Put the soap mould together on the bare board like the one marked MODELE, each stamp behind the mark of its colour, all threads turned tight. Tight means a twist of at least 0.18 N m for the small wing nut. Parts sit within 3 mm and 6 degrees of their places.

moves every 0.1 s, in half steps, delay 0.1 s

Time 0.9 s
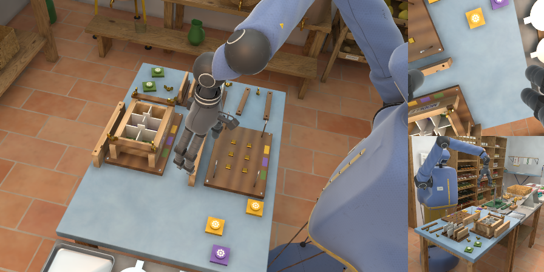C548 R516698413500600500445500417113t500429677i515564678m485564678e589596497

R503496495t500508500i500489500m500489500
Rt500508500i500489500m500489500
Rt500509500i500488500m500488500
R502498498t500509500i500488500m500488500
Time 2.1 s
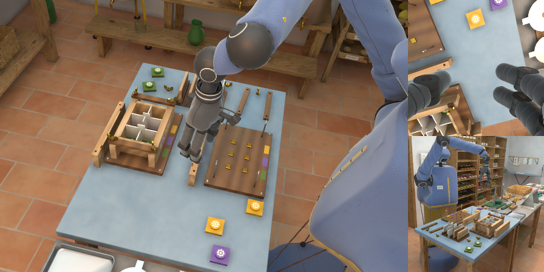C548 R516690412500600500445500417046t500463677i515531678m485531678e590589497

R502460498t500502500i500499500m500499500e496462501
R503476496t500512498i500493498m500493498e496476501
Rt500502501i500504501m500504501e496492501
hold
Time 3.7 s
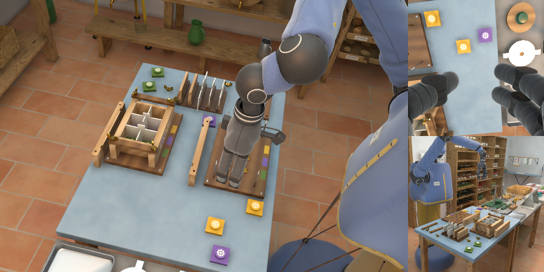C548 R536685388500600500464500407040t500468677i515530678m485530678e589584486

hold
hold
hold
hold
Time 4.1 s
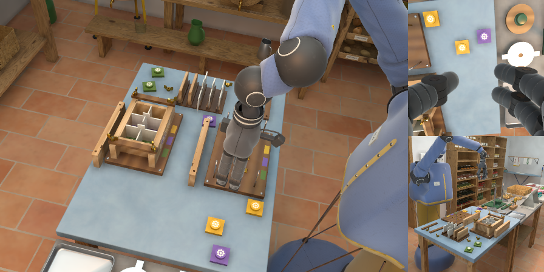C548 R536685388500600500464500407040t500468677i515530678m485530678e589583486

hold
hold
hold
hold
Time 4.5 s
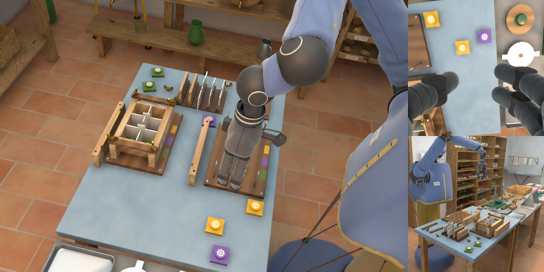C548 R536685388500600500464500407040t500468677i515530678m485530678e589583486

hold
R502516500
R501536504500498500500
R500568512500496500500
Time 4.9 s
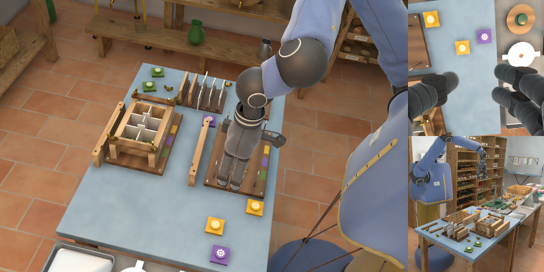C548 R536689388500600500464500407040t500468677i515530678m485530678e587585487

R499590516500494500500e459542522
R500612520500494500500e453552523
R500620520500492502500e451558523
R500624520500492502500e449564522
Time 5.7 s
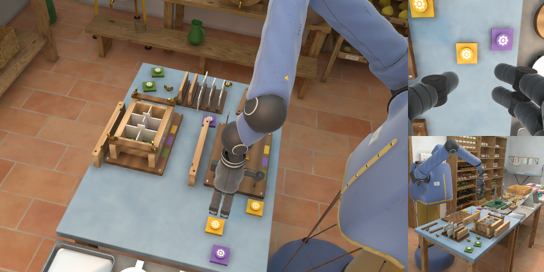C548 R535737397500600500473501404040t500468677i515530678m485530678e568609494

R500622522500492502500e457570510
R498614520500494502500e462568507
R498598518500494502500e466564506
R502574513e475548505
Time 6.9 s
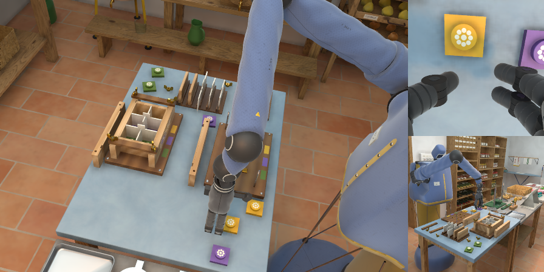C548 R534768402500600500480500402040t500468677i515530678m485530678e558627494

R524498503
R534504503500500502500
R536514503
R524524501
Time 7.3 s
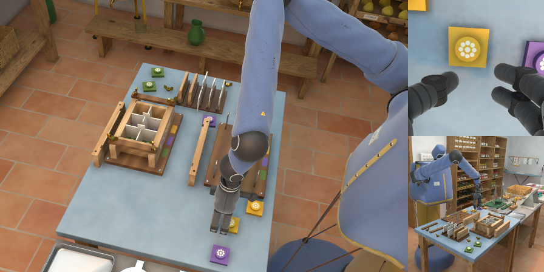C548 R540769403499600500480500402040t500468677i515530678m485530678e558627496

R510526500
R500524498e493516496
R500520498e494510499
R502512498
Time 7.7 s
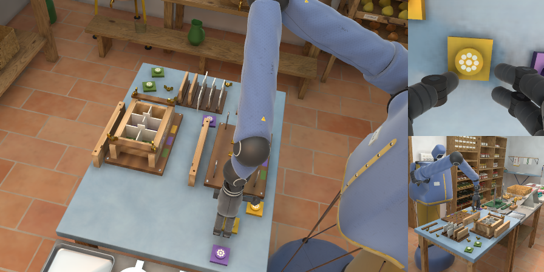C548 R541775403499600500480500402040t500468677i515530678m485530678e557630495

R502504498
hold
hold
R502486498
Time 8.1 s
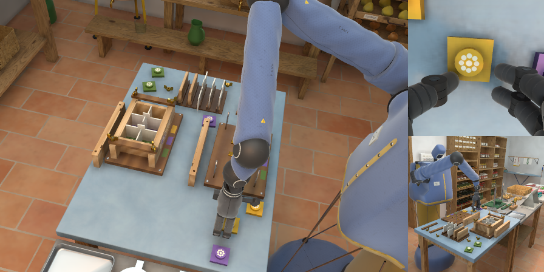C548 R541775403499600501480500402040t500468676i515530678m485530678e556630494

R504468501
R522460504498502500500
R540468506
R534498505498500500500
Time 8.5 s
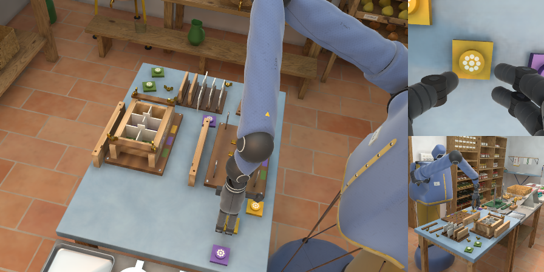C548 R545769404499600500479499402040t500468677i515530678m485530678e559627498

R516526501e491518502
R506538499e487526495
R502532498e489522494
R500516498
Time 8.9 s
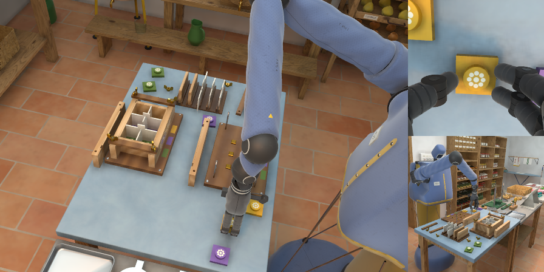C548 R547775405500600499479499402040t500468677i515530678m485530678e557630497

R502504498
hold
hold
Rt500505499i500496500m500496500
Rt500506500
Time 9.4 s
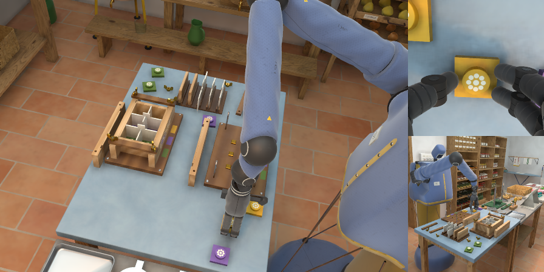C548 R547775405500600499479499402040t500468677i515530678m485530678e557631497

Ri500495500m500495500
Rt500505500i500495500m500495500
Rt500506500i500500501m500501500
Rt500502500i500499500m500499500
Rt500504499i500497499m500497499
Rt500506497i500494498m500493498
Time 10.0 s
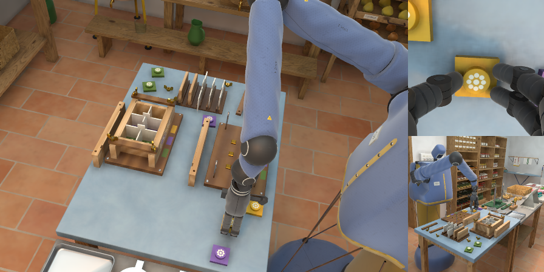C548 R547775405500600499479499402032t500473677i515528678m485528678e557630497

R500500498t500508497i500492498m500492498
R502486502i500493498m500493498
R506472511
R514464542
R520468573e530472577
R527474603e537474599
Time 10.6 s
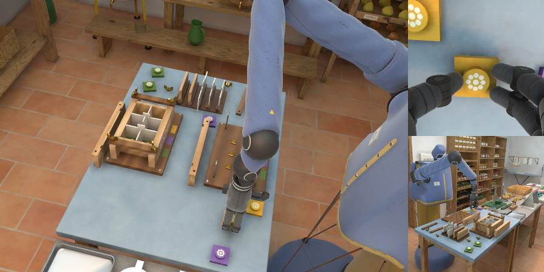C548 R549770411499600499479499402032t500474676i515528678m485528678e561626507

R530480616e543478611
R532484618e549482616
R532486618e553486614
R532486616e559488614
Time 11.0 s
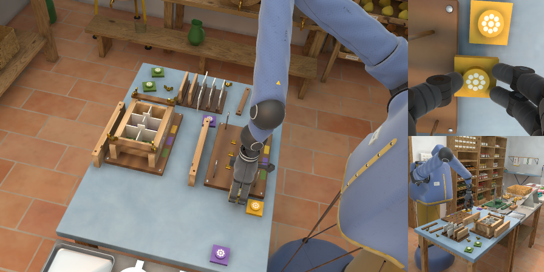C548 R555766435499600498479498402032t500474676i515528678m485528678e571621530

R532486618e565490613
R532488618e572492610
R532486618e580492610
R532488614e585496608
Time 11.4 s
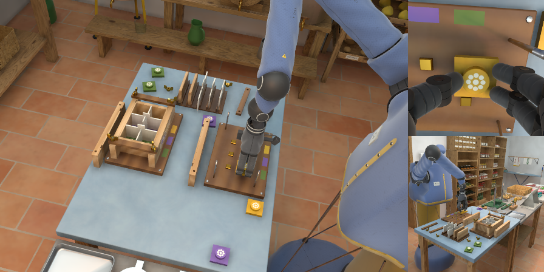C548 R561764460499600498480498402032t500474676i515528678m485528678e586619554

R531488612e588500603
R524500594e573508586
R520512573e552516565
R510520541e522518535
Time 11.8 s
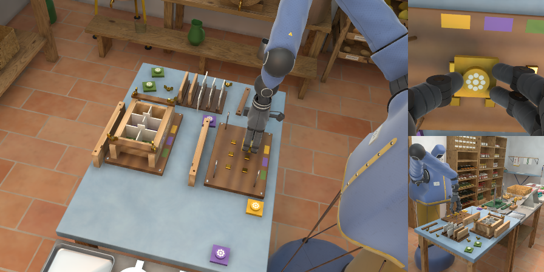C548 R567763482499600498479498402032t500474676i515528678m485528678e602621572

R504522513500500500500e503518515
Re497514505
R501504496502500500500
hold
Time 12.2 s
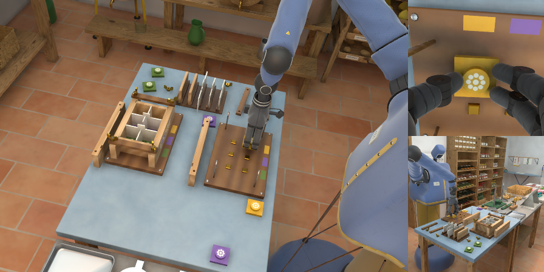C548 R567767486500600498480498402032t500474676i515528678m485528678e602623573

hold
R500504498
R499510496502502498500
R499512496
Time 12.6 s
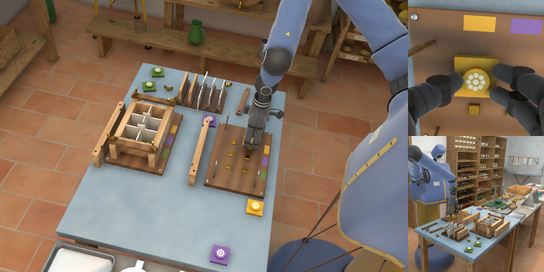C548 R568768486500600499479499402032t500474676i515528678m485528678e600624572

R501510496
R502506498
hold
hold
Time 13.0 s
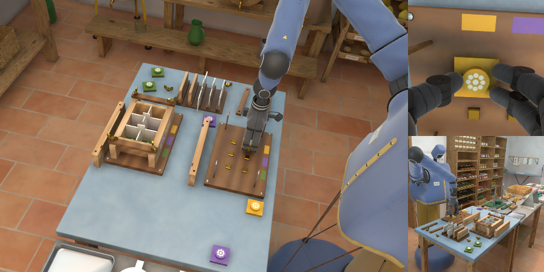C548 R567770486500600499479499402032t500474676i515528678m485528678e599625572

Rt500506498i500494498
Rt500502499i500497499m500497499
Rt500496500i500501500m500501500
Rt500495500i500503500m500502500
Rt500494500m500503500
Ri500503500
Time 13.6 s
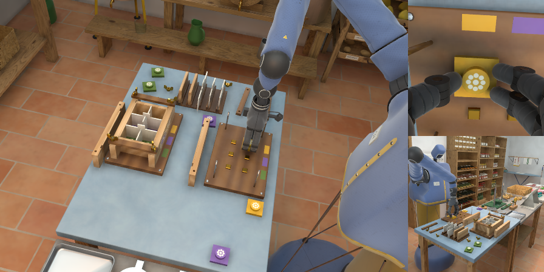C548 R567770486500600499479499402038t500469676i515529678m485529678e599625572

R501490496m500503500
R501474496500498500500t500500501i500502500
R500452478500486500500t500501500i500501500m500501500e514466489
R502438449500466500500i500499500m500499500e501450465
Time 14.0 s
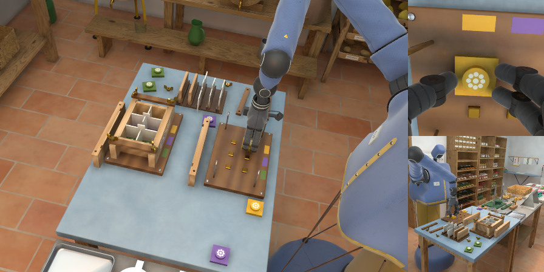C548 R567765485500600499482499402042t500467677i515532678m485531678e601621571

R502430419502446500500i500499500e481444439
R502430396502430500500e472444425
R502434386500422500500e470446415
R501436382500418500500e471448411
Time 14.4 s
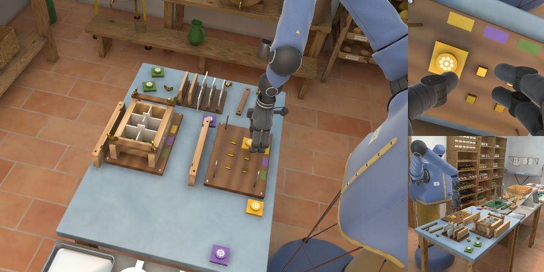C548 R568753468500600500522500402040t500468676i515531678m485530678e595608554

R502450378500416500500e464456405
R503474372498412500500e453474397
R502510376498414500500e437498394
R501552390498424500500e423528395
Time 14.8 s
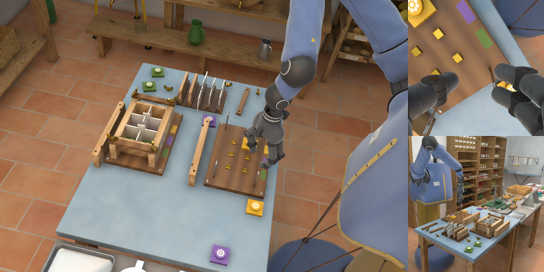C548 R568745443500600500574500433040t500468676i515531678m485530678e586601531

R500582408498436500500
R500592427498448500500
R502578447498462502500
R503556464498476502500e462540456
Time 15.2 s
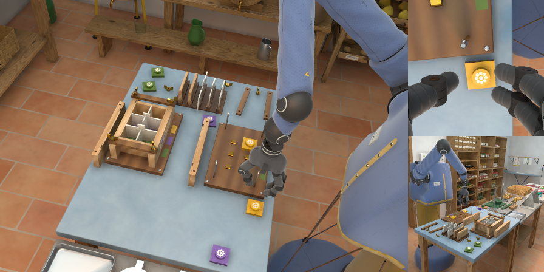C548 R568763424501600500597499474040t500468676i515531678m485530678e570612512

R502532478500488502500e478522475
R502512490500496502500e491512494
Re497506505
hold
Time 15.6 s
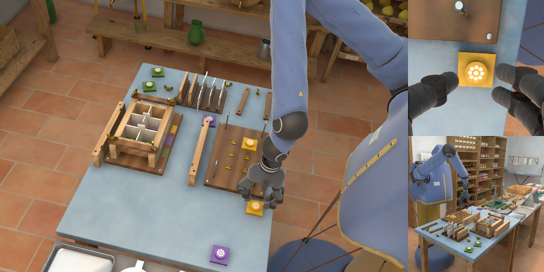C548 R568767421500600500598500480040t500468676i515531678m485530678e567614508

hold
R500516498
R501532496
R501538496
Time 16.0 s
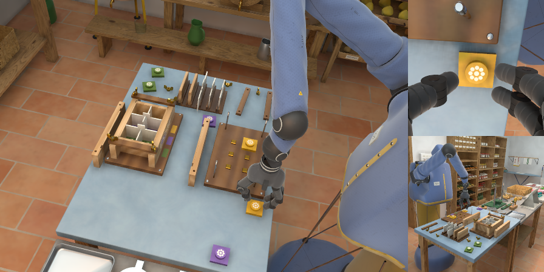C548 R568770422500600500598500480040t500468676i515531678m485530678e565617507

R500530498
R502518498
hold
hold
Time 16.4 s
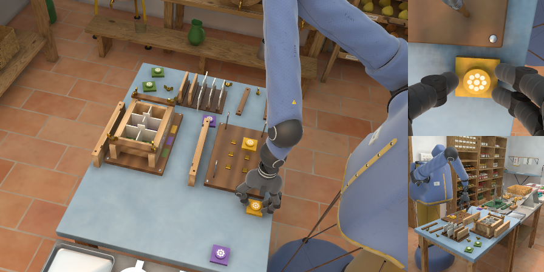C548 R568775421500600500598500480040t500468676i515531678m485530678e563621506

Rt500504500i500496500m500496500
Ri500495500
Rt500504500m500496500
Rt500504500i500495500m500496500
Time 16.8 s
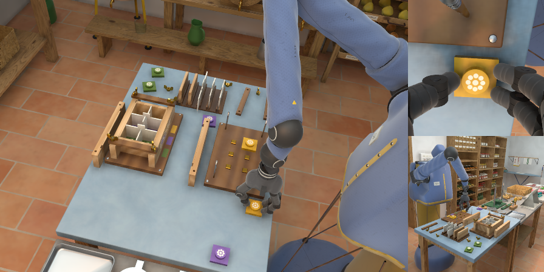C548 R568775421500600500598500480035t500471676i515528678m485528678e563621506

Rt500499500i500495500m500501500
Rt500501500i500499500m500499500
Rt500503499i500498499m500498499
Rt500507498i500496499m500495499
R500498498t500509497i500494498m500494498
R500484498
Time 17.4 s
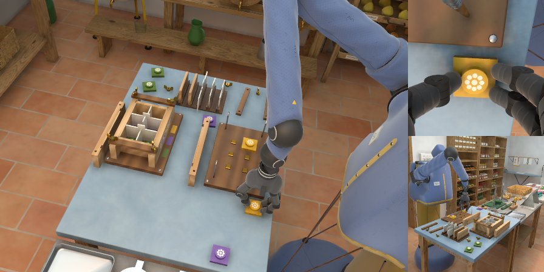C548 R568775421500600500598500480032t500472676i515527678m485527678e563621506

R500464500e520472512
R500434508t500507498i500493498e538450526
R498412518e551436543
R495392527e564430558
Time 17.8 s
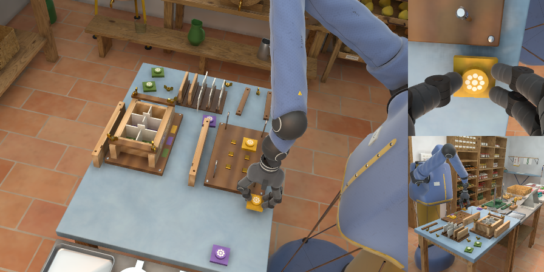C548 R568763424499600500598500480032t500473676i515527678m485527678e570611511

R491388537e574430568
R487394555e580438579
R483412574e578452589
R479450594e565480594
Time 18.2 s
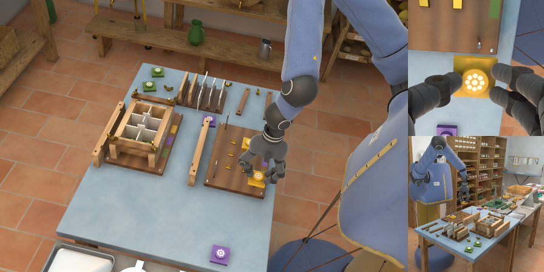C548 R565742435499600499598501480032t500473676i515527678m485527678e587598527

R476490609e552506598
R473522615e537526593
R474538611e528534585
R477548608e521540578
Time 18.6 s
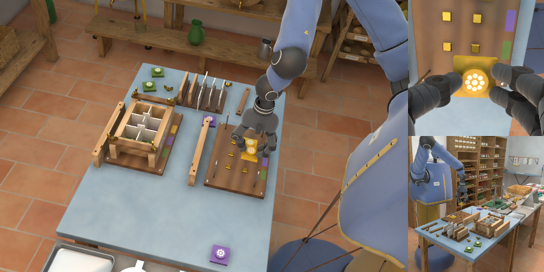C548 R560744459500600499598500480032t500473676i515527678m485527678e596601547

R477552606e520544575
R477556604e519546571
R478556600e519546567
R484554580e512544553
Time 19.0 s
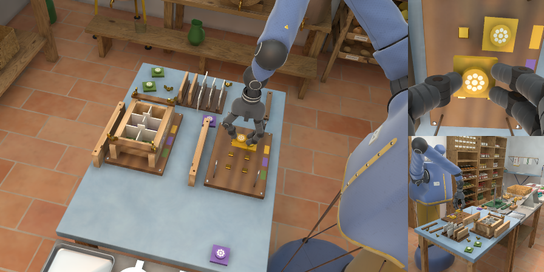C548 R555756481500600499598499480032t500473676i515527678m485527678e600611562

R489550557e503540537
R494542529e492532519
R498530510e488524508
R498514498e491510502
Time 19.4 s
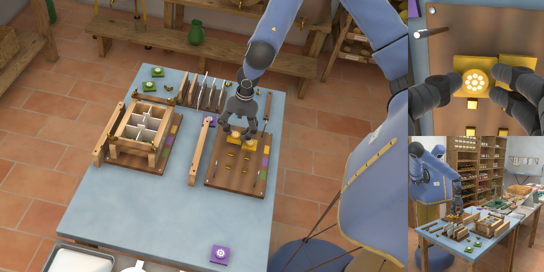C548 R553766490500600500598500480032t500473676i515527678m485527678e600617567

R501502496
hold
hold
R500498498
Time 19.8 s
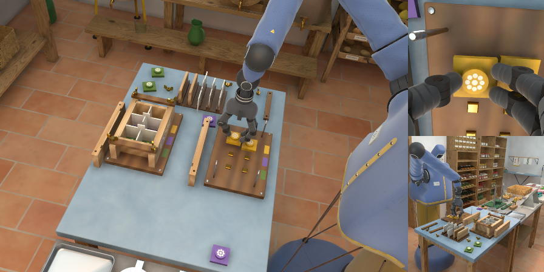C548 R553766490500600500598500480032t500473676i515527678m485527678e599617566

hold
hold
R499498496
hold
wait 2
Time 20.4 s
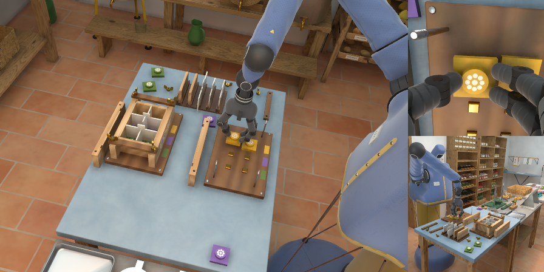C548 R553766489500600500598500480032t500473676i515527678m485527678e599617566

R503504496498500498500
R503510496
R501512496498502498500
R500510498
R500510498
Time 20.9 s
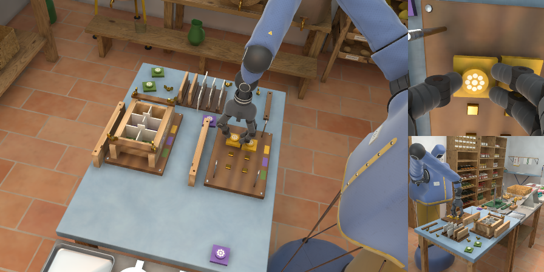C548 R553768489502600499598498479032t500473676i515527678m485527678e598620567

R502508498
R501506496
hold
hold
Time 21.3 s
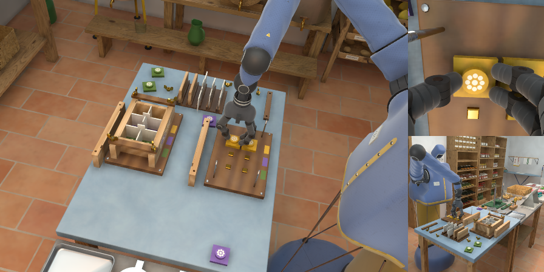C548 R553770489502600499598498479032t500473676i515527678m485527678e597621567

hold
Rt500506499i500494499m500495499
Rt500502499i500498499m500498499
Rt500497501i500502500m500502500
Rt500495501i500504500m500503500
Rt500495501m500504500
Rt500495501m500503500
R502498498t500496500m500501500
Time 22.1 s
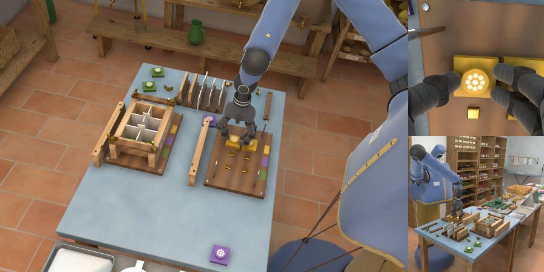C548 R553770489501600499598498479038t500469677i515530678m485530678e597621567

hold
R502490498t500498500
R501474496t500501500
R498456479
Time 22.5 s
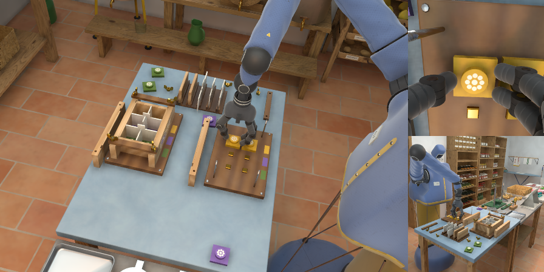C548 R553768489502600499598498479042t500466677i515531678m485531678e598620567

R496446450e496464467
R492444419t500501500
R486446395
R484450383e455470418
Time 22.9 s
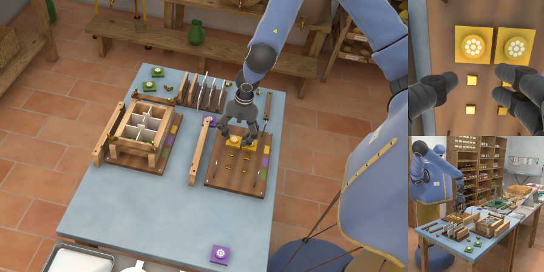C548 R551757474501600499598499479041t500468677i515531678m485531678e594612556

R485452381e456470412
R485458379500500500500e456478412
R486468377e455488410
R486486375500498502500
